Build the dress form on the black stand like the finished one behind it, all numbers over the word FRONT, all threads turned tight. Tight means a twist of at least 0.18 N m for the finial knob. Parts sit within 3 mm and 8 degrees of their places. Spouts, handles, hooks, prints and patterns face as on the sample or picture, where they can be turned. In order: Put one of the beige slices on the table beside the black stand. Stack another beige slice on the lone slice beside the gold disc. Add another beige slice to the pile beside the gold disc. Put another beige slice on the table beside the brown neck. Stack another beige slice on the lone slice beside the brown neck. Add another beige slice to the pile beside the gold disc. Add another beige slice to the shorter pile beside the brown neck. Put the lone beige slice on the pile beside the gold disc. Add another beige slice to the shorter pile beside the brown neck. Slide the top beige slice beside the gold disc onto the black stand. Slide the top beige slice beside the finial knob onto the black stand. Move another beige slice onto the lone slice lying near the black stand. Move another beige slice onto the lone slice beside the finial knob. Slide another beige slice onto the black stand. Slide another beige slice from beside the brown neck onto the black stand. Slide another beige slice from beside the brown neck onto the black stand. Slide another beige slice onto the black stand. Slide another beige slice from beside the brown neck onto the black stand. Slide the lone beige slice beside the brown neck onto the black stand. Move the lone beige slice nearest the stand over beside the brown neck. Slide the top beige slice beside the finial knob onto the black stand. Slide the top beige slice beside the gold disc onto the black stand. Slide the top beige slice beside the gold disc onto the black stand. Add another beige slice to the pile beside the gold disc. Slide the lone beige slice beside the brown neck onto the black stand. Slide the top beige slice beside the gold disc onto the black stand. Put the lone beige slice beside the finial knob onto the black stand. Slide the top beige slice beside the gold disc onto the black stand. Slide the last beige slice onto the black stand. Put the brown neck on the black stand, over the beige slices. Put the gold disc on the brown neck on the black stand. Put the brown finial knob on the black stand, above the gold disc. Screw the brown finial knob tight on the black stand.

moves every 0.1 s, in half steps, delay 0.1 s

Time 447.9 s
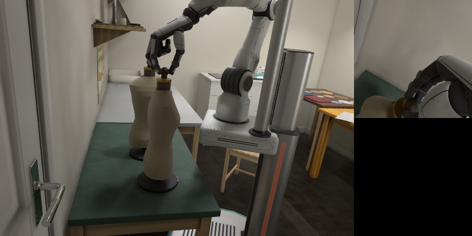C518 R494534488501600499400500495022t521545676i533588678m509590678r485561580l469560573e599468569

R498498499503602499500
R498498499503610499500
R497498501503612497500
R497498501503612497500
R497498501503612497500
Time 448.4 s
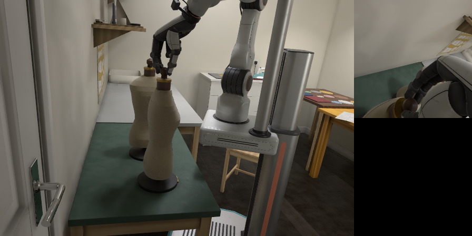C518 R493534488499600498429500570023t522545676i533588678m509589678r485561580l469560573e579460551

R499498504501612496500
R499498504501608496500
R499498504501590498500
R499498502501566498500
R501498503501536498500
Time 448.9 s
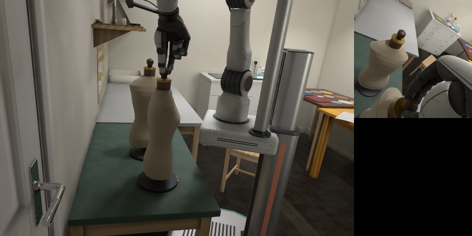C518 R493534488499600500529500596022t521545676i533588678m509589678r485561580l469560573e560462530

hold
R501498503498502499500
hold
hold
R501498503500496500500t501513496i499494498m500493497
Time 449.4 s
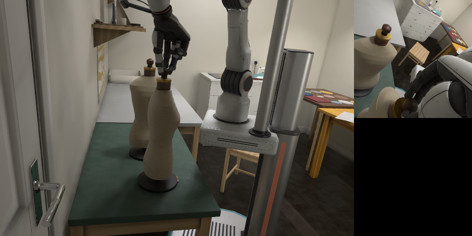C518 R493534488500600500544500590022t521545676i533588678m509589678r485561580l469560573e557463528

R501498503500488500500t500505499i500498499m500497499
R501498503500464500500t500499500i500501500m500501500
R501498503500440500500t500499500i500501500m500501500
R502498501499416502500t500498500i500502500m500502500
R504498499499398502500t500498500i500503500m500502500
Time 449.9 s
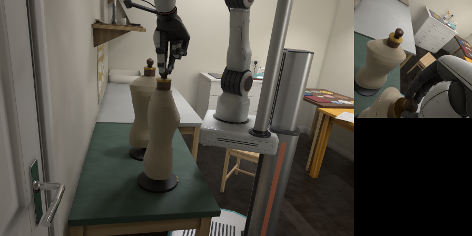C518 R493534488501600500526500597025t522543676i534589678m509590678r485561580l469560573e561462530

R504496501499392502500t500495500i500506500m500505500r500499501l500499501
R504496501499390502500m500505500r501496504l501497504
R504498501499390502500i500504500m500503500r500497509l502496506
R506498502499390502500t500498500l501498505
R506498502497394503500r500500505
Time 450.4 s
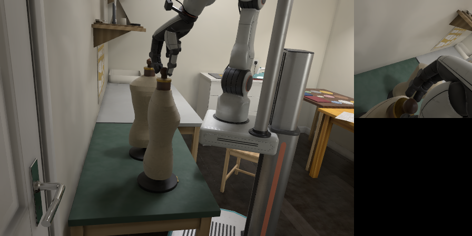C518 R493534488501600501428500569037t522538676i534595678m509596678r486557584l469557576e580460552

R505498504497400503500r500500503l500500502
R502498505497414503500r500500503l501500502
R502498505497426501500r500500503l501500502
R501496503496434501500r500500503l501500502
R501496503495444502500r500500503l500500502
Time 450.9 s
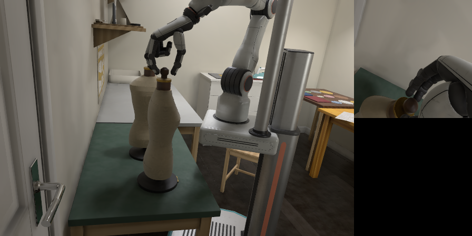C518 R494535488502600502401502489038t522537676i534596678m509596678r486557591l470556581e599467568

R501496504497450503500l500500503
R501498504497454501500
R499500504498456499500
R499500504498456499500l501499501
R501500504496456499500
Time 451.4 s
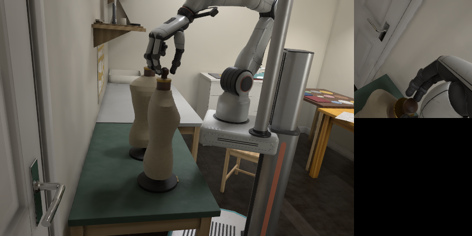C518 R494534488500600501415501447038t522537676i534596678m509596678r486557594l469556584e607469563

R501498504496454499500
R499498502498452499500
R499498502498448499500
R499500504499444497500
R497500503499438497500
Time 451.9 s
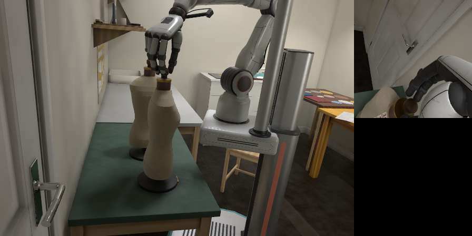C518 R494534489500600501450500413038t522537676i534596678m509596678r486557594l470555585e604466554

R499500502499434497500
R499500502499428497500
R499500504501422498500
R499500504501418496500
R499500502501416496500
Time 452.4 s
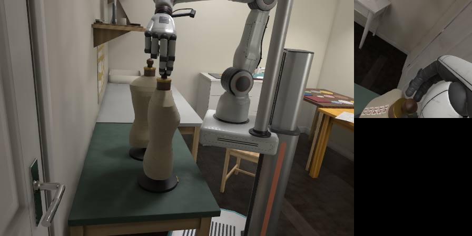C518 R494534489498600500513500401038t522537676i534596678m509596678r486557594l470555585e585461546

R497500501501416496500
R499500502501430496500
R499500502502448494500
R501500503504470495500
R502500501503490497500
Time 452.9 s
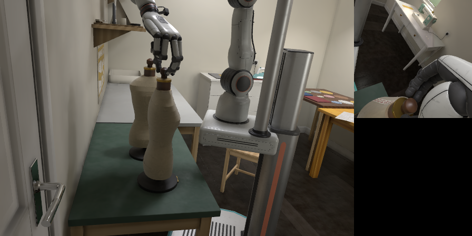C518 R493534489499600499573500431038t522537676i534596678m509596678r486557594l470555585e564460540

hold
hold
Rt500501500i500499500m500498500
R502498505500502500500t500504500i500496500m500495500
Rm500495500
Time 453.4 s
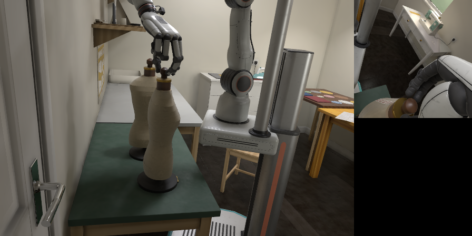C518 R493534489500600500575500434037t522537676i534596678m509595678r486557594l470555585e562461539

R503498503500502500500t500504500i500496500m500495500
R501500503500504500500t500504500i500496500m500495500
R501500503500508500500i500496500m500500499
R501498503500522500500t500504500i500496500m500500499
R503498503500538500500t500499500i500496500
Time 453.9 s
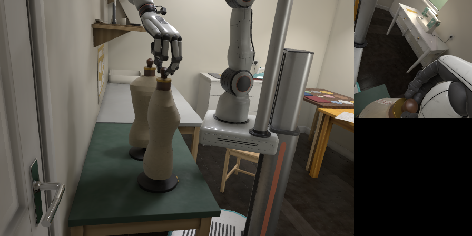C518 R493534489501600500572500430026t522543677i534589678m509591678r486557594l470555585e563460540

R503498503499562502500t500502500i500499500m500498500
R503498503497580501500t501509498i499497499m500494499r500500497l500501497
R503498503497586501500t501517495i499494497m500491497r500500496l501500496
R504498501499584502500t502518494i498492497m499491496r500500496l501501496
R504496501499580504500i499491497m499489496r500500496l501501496
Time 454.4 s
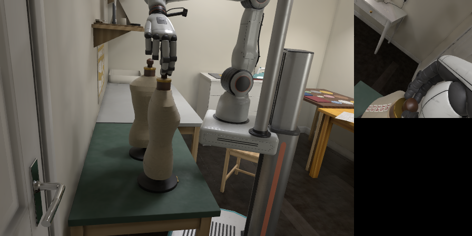C518 R494534489502600501515500401023t521545676i534588677m509590678r486557591l470556582e579460545

R504496501499576504500r500500496l501501496
R502496501499570504500r500500496
R502496501499564504500t501517496r500501496l500501497
R501496503499558504500i498492498r500501496l500501497
R501496503501556503500
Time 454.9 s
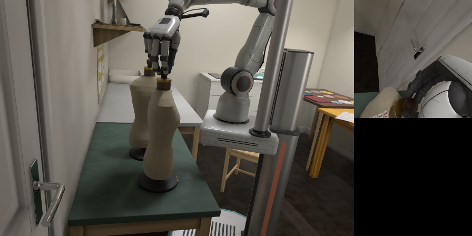C518 R494535488502600500456501410022t522545676i534587677m509590678r486557586l470557577e601465552

R501496503501552503500t501517495r500501496l500501497
R501498503501548503500
R501498503501546503500
R501498503501544503500r499502498l500501499
R501498503499546502500
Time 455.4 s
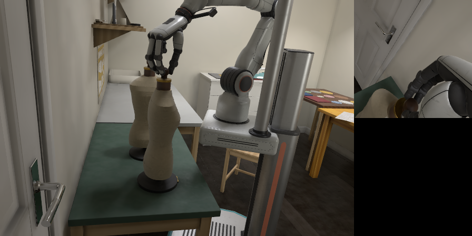C518 R494535488501600500417501444022t522546676i534587678m508590678r486559581l469559573e608469561

R501498503500548500500
R501498503502550501500
R499498502502554501500
R499498502502564501500
R499498502503574499500
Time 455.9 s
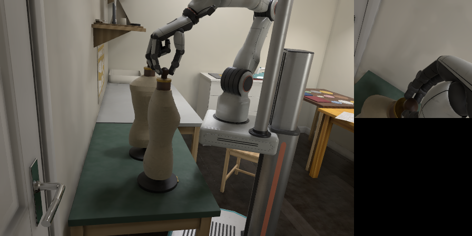C518 R494535488500600499401500489022t522546676i534588678m509590678r486560580l469560572e602469569

R499498502503588499500
R499498504503600499500
R499498504503608499500
R499498504501610496500
R499498504501610496500
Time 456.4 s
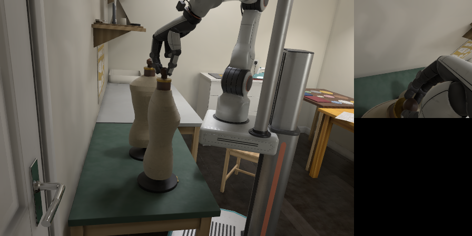C518 R493534488498600499429500570022t522545676i534587678m509590678r486560580l469560572e583461556

R499498504501610496500
R501498504501610496500
R501498504499608496500
R501498504499590496500t499517495r500501499
R501498504499564496500
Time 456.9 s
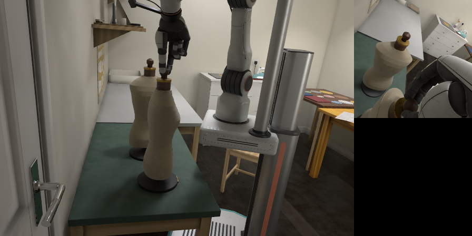C518 R492534488499600500523500597022t522545676i534587678m508589678r486560580l469560572e563461532

R503498503499534497500
hold
hold
R504498501501496498500t500514496i499494498m500492497
R506496500501488498500t500505499i500498500m500497499
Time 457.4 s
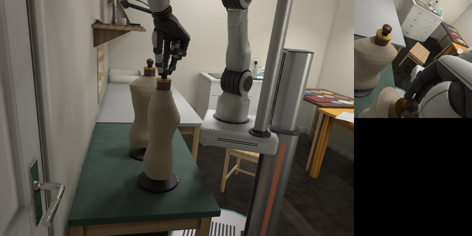C518 R492534488500600500544500590022t521545676i534586678m508589678r486561579l469560572e557463528

R506496500500464500500t500499500i500501500m500501500
R506498502500438500500t499499500i500501500m500501500
R506498502500414500500t499498500i500502500m500502500
R504498499500396500500t499498500i500502500m500503500
R504498499497388501500t499495500i500505500m500505500r500499501l500499501
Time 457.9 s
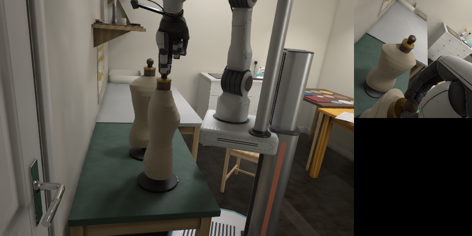C518 R493534488501600501494499600027t521542677i534589678m508591678r486561579l469560572e564461533

R504498501497386501500t500494500i500506500r500498506l501498505
R506498502499386502500t500496500r500498505l500498504
R506498502499388502500r500498509l501498508
R506498502497392501500l500499505
R503498503497396503500r500500505l500500504
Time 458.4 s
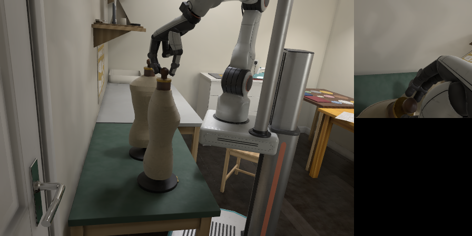C518 R493534488502600501411501546038t521537677i534596678m508596678r486558587l469557579e584462557

R503498503497410503500r500500503l500500502
R503498503497422503500r500500503l501500502
R504498501497434503500r500500503l501500502
R501498503497442503500r500500502l501500502
R501498503497448503500l500499501
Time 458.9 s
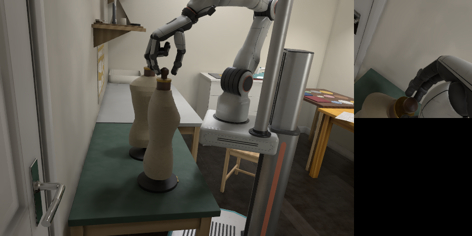C518 R494535488502600501402502478038t521536677i534596678m508596678r486558593l469556583e602468568

R499498504497452503500l500499501
R499498504497454501500
R499500502497456501500l501500501
R501500503497454501500
R501500504497452501500
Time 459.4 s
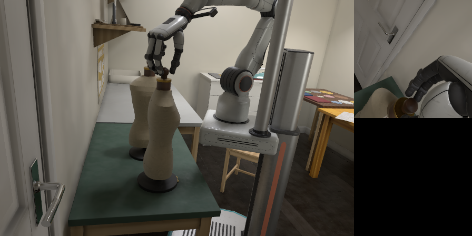C518 R494534488501600501422501438038t521536677i534596678m508596678r486557594l469556584e607469561

R499500504498450499500
R497500501498448499500
R497500501498444499500
R499500504498438499500
R499500504501432498500
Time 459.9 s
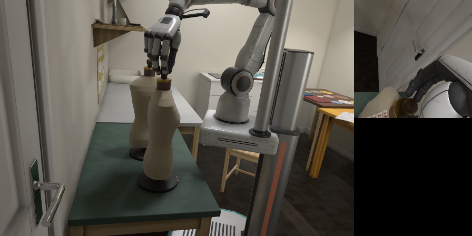C518 R494534489500600500465500406038t521536677i534596678m508596678r486557594l470556585e601465552

R499500504501426498500
R497502503501422498500
R497502501501418498500
R499502502501416498500
R499502502501414496500
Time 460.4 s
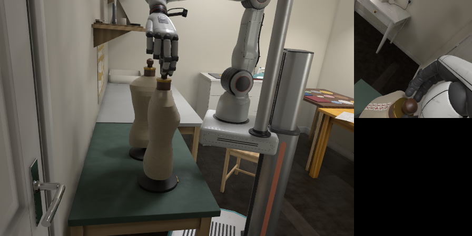C518 R494534489499600500535500406038t521536677i534596678m508596678r486557594l470556585e580460545

R499502502501426496500
R497502501501446496500
R501500503501470496500
hold
R503500503503498499500
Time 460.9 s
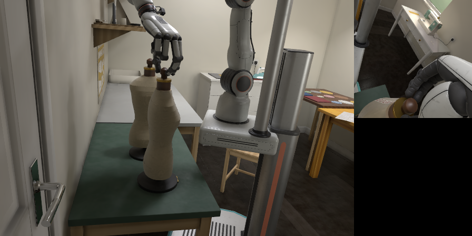C518 R493534489500600499575499434038t521536677i534596678m508596678r486557594l470556585e562461540

hold
Rt500503500i500498500m500497500
R502498501t500506500i500495500m500494500
R502498501500502500500i500495500
R502500501t500505500i500494500m501494500
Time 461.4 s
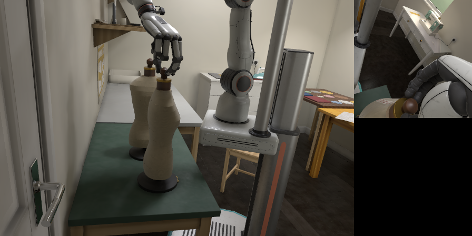C518 R493534489501600500576500435031t521540677i534592678m508592678r486557594l470556585e562461539

R501500503499502502500t500505500i500494500m501494500
R501498503499504502500t500500499i500494500m500499500
R501498503500506500500t500501500i500499500m500497499
R501500503500518500500t501508498i499497499m499494498r500500499l500500499
R501500503500536500500t501515497i498495498m500492497r500500496l500500496
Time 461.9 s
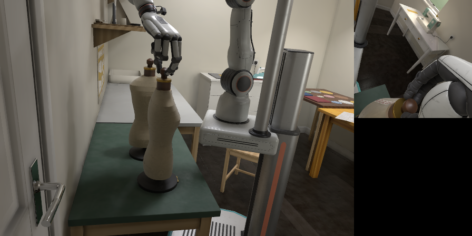C518 R493534489501600500572500431025t521542677i534587679m509589679r486557594l470556585e563460540

R503498503500558500500t502517495i498493497m499491496l501500496
R503498503497576501500t502518495i498492497m500490496r500500496l501501496
R503498503497584501500t502519494i499491497r500500496l501501496
R506498502499586502500m500490496r500500496
R504498501499582504500r500501496l500501497
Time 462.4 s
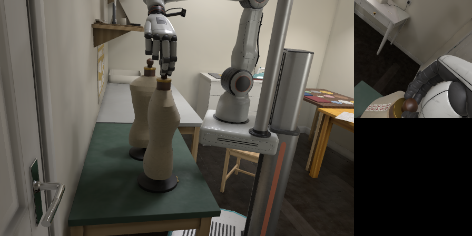C518 R493535489502600501518500402022t521544676i534587678m509588678r486557587l470557579e578460544

R506498502499576504500r499501496l500501497
R504498501499572504500
R504498501499566504500r499501496l500501497
R504498501499560502500
R504498501499556502500m499489496l500501497
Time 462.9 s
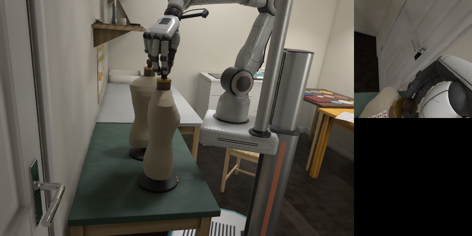C518 R494535488501600500458501409022t521544676i534587678m509588678r486558583l469558575e600464551

R504498501501550503500r500502498
R504498501501548503500
R502498501500546500500
R502498501500544500500
R504498499502546501500
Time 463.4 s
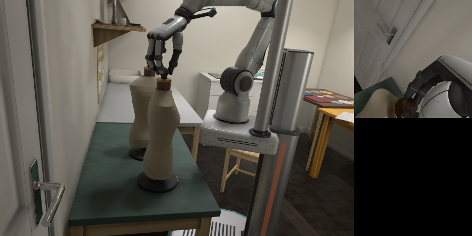C518 R494535488501600499418501442022t521544676i534587678m509588678r486560580l469559572e608469561

R504498499502548501500
R502498501502550501500
R502498501502554501500
R503498499502562501500
R500498500500572500500
